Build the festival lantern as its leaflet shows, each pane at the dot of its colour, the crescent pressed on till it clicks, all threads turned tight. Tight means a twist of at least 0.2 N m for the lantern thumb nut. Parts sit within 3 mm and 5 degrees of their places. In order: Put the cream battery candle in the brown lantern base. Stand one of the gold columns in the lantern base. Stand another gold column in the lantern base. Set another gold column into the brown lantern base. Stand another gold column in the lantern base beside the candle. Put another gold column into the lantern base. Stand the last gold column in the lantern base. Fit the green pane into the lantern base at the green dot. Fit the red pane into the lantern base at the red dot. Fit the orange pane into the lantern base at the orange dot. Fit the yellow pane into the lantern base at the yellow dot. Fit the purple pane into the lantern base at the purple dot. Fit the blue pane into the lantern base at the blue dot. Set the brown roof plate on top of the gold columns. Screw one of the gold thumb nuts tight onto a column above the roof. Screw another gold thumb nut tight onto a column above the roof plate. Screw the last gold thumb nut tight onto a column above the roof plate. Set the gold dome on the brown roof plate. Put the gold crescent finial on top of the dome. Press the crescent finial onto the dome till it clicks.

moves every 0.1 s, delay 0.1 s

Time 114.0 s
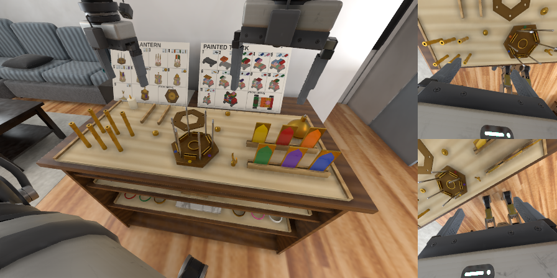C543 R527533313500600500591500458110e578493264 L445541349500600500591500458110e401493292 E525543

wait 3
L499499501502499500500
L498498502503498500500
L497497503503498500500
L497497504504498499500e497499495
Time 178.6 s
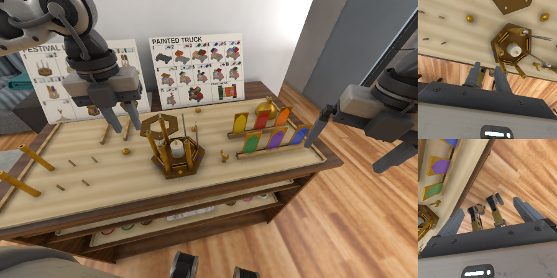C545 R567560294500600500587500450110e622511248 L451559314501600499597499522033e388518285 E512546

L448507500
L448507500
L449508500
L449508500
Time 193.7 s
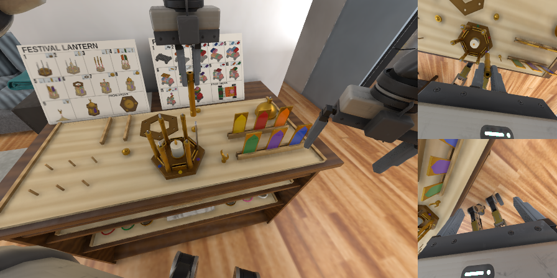C545 R567560294500600500587500450110e622511248 L490538329499600499598501522016e425501306 E512546

L500505500
hold
hold
L499502500
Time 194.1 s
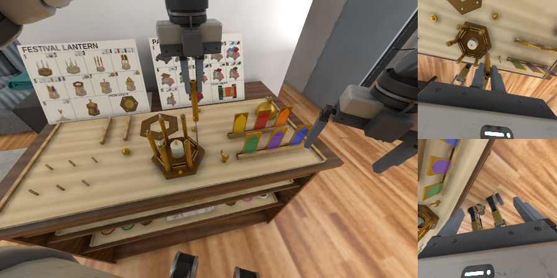C545 R567560294500600500587500450110e622511248 L492543329500600500598500522016e425503307 E512546

L499506500
L500508500
L500508499
L500508499
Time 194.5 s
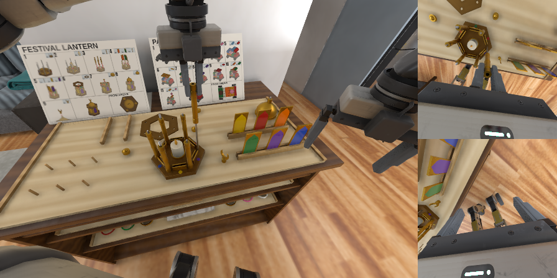C545 R567560294500600500587500450110e622511248 L491545329500600500598500522016e424504307 E512546

L500508500
hold
L500501500
hold
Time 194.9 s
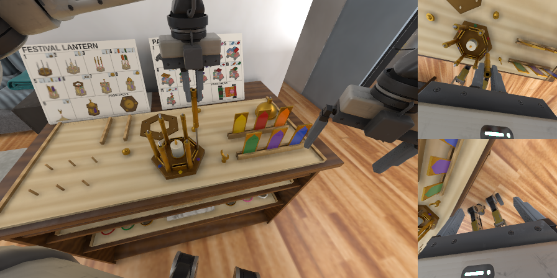C545 R567560294500600500587500450110e622511248 L492549329500600500598500522016e424505307 E512546

hold
L500512500
L500526500
L499537500e495513502
L500541500
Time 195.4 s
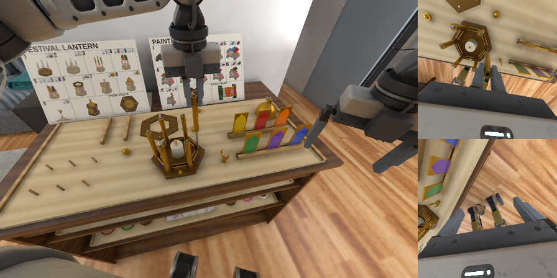C545 R567560294500600500587500450110e622511248 L492554329500600500598500522016e423508308 E512546

L500541500
L500538500
L500527500
L500516500
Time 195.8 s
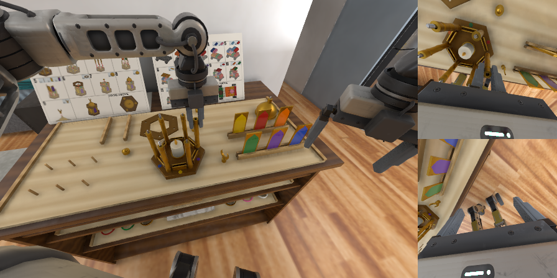C545 R567560294500600500587500450110e622511248 L492572329500600500598500522016e422515309 E512546

L500507500
hold
hold
L500500500
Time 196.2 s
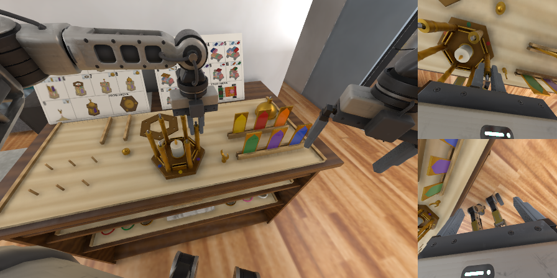C545 R567560294500600500587500450110e622511248 L492576329500600500598500522016e422517310 E512546

hold
hold
hold
L500500500500500500514
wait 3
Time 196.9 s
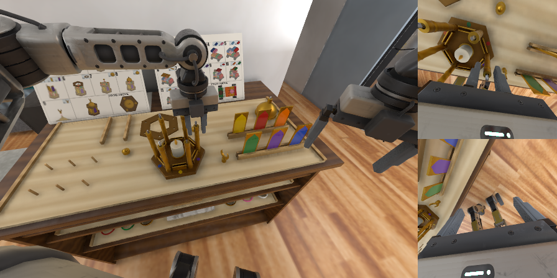C545 R567560294500600500587500450110e622511248 L492576329500600500598500522030e422517310 E512546

hold
hold
hold
hold
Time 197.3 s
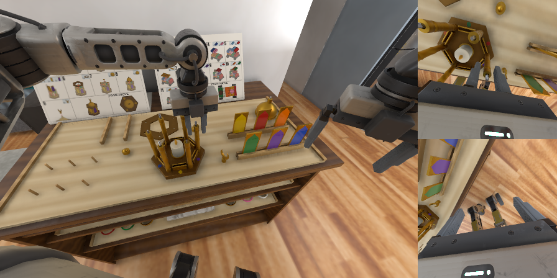C545 R567560294500600500587500450110e622511248 L492576329500600500598500522030e422517310 E512546

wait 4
R506503499500512500487 L500489500
R513505498500525500466 L500475500
R518507496500534500500 L500461500
R521508496500539500479 L497454499
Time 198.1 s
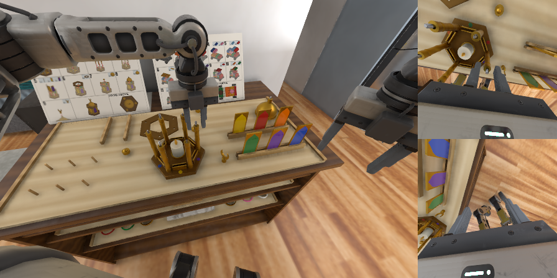C545 R571561294500600500572500430076e623512246 L491569329500600500598500522030e422515309 E512546

R522509496500542500500 L486456496500497500500
R522509496500543500480e506503482 L473464494500495500500
R521508496500543500500 L460480491500493500500
R521507497500541500487 L452496489500491500500
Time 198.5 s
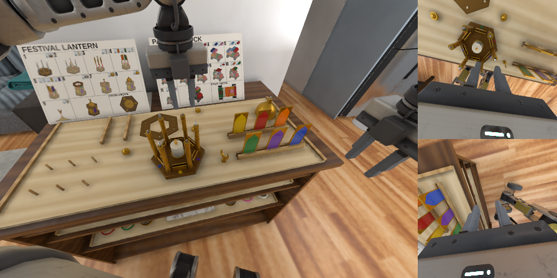C545 R580565292500600500515500401035e627515238 L483551327500600500596499527030e417508305 E512546

R518507497500535500500 L449505488499490500500e456507473
R514506497500527500500 L449507488499490500500
R507503498500515500500 L449507488500491501500
R502501500 L449507489500491501500
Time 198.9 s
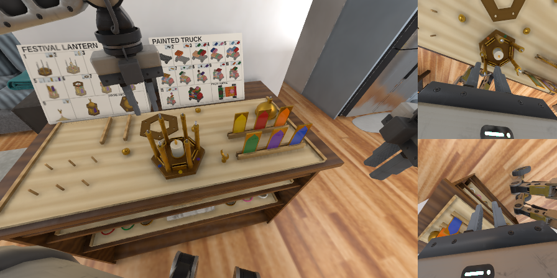C545 R587568291500600500470500404022e629518232 L463553323501600500592499539030e398511294 E512546

L450506489500491500500
L449506489500491500500
R500500500500500500500 L449506488500490501500
L449507488499490501500
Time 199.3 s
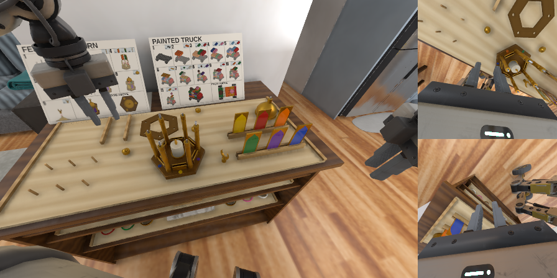C545 R588568291500600500466500406022e629518231 L441555317501600500585499552030e383519277 E512546

L450507489499491501500
L451506489500491501500
L459505490500492500500
L469504493500494500500
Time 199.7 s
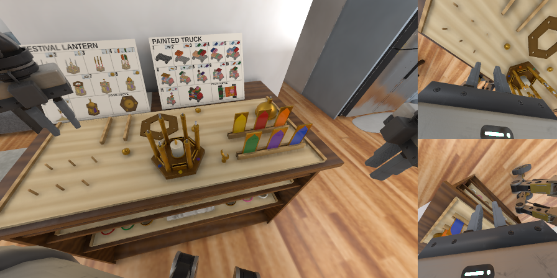C545 R588568291500600500466500406022e629518231 L416559311500600500576500565030e375527259 E512546

R500500500 L483502497
L495501499
hold
hold
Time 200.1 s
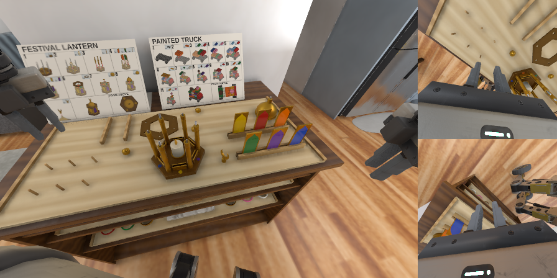C545 R588568291500600500466500406022e629518231 L410560310500600500573500568030e374530253 E512546

B500500501
B500500507
B500500519
L499500500 B500500533
R499500500 L499500499 B500500546
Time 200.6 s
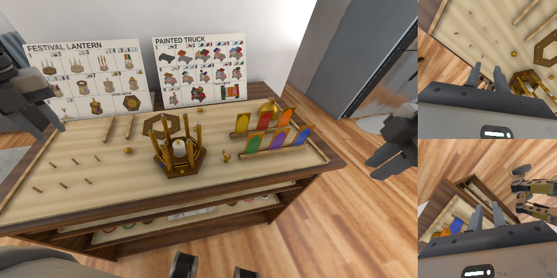C545 R588568291500600500466500406022e629518231 L410559310500600500573500568030e374530253 E512546

R499500501 L499500499 B500500556
L499500499500499500500 B500500564
B500500569
B500500572
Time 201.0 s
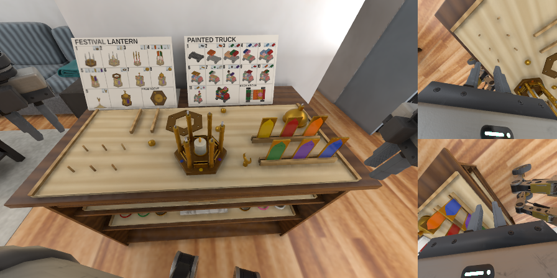C545 R588568291500600500466500406022e629518232 L409559310500600500573500568030e374530252 E512546

B500500573
B500500570
B500500564
B500500556
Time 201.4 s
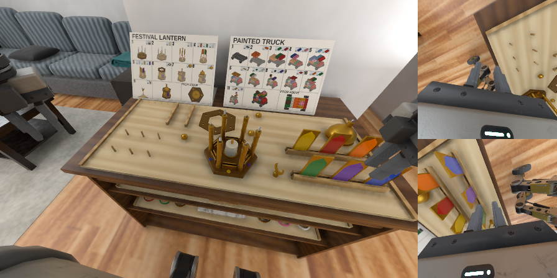C545 R588568291500600500466500406022e628518235 L409559310500600500573500568030e373530249 E512546

B500500546
L501500501 B500500533
B500500520
R500500499
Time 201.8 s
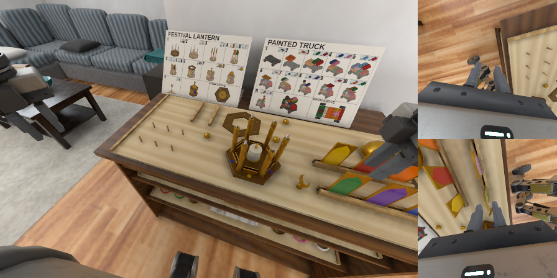C545 R588568291500600500466500406022e629518232 L410560310500600500573500568030e374530252 E512546

R501500499 L501500500
L501500500500501500500
hold
hold
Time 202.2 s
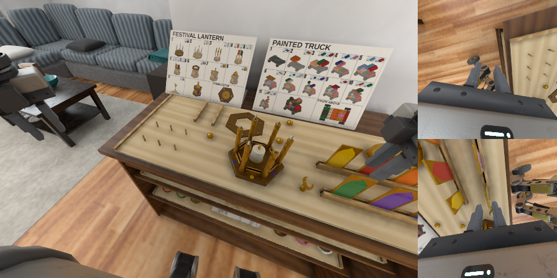C545 R588568291500600500466500406022e629518231 L410560310500600500573500568030e374530253 E512546

E497500
E479499
E453500
E429500
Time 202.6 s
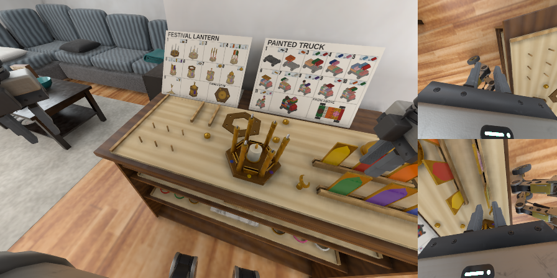C545 R585568295500600500471500404022e628518237 L406560306500600500570500571030e373530247 E509546

E424500
E441500
hold
hold
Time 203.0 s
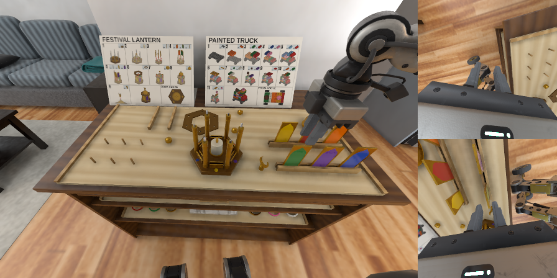C545 R563568315500600500497500400022e621518271 L388560277500600500549500587030e372530211 E494546

hold
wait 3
R500501500
R501505500
R503508500
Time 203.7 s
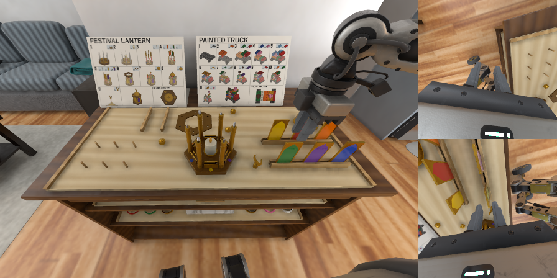C545 R559568318500600500502500400022e618518277 L386560272500600500544500590030e373530205 E491546

R502506500
hold
R500500500500501500500
hold
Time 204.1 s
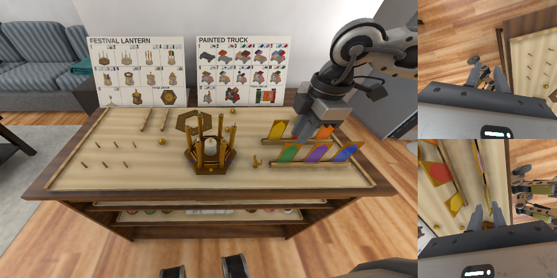C545 R560571318500600500502500400022e619519276 L386560272500600500544500590030e373530205 E491546

hold
R500510500
R500521500
R501524500
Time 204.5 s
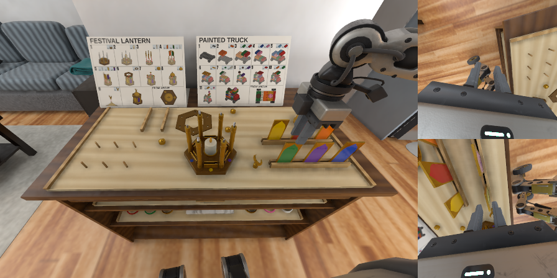C545 R560571318500600500502500400022e619519276 L386560272500600500544500590030e373530205 E491546

R501521500
R500513500
hold
hold
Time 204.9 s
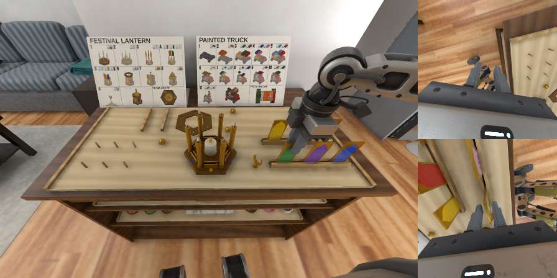C545 R560581318500600500502500400022e619522277 L386560272500600500544500590030e373530205 E491546

R500500500500500500484
hold
hold
hold
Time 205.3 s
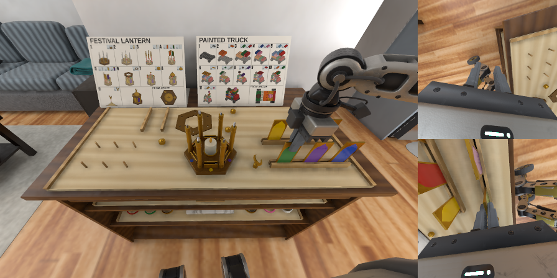C545 R560581318500600500502500400004e619522277 L386560272500600500544500590030e373530205 E491546

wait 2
R500488500
R500474500
R500462500
R500454500
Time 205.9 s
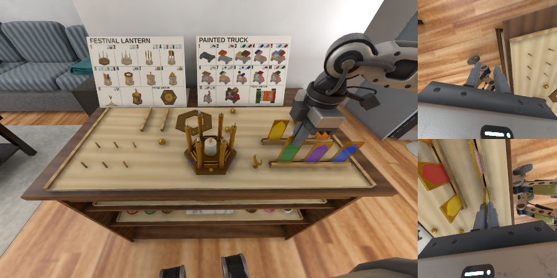C545 R560573318500600500502500400004e619521276 L386560272500600500544500590030e373530205 E491546

R497450501e494481504
R493450503
R482457508
R469467513
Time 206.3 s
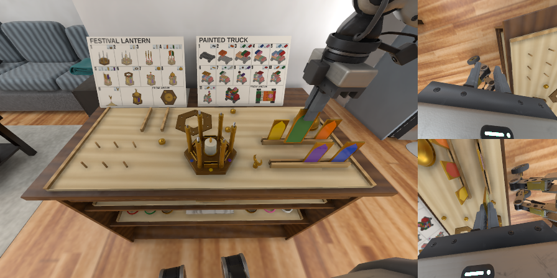C545 R557552319500600500501500400004e617513278 L386560272500600500544500590030e373530205 E491546

R460478517
R455487519
R454491520e461482527
R454491520
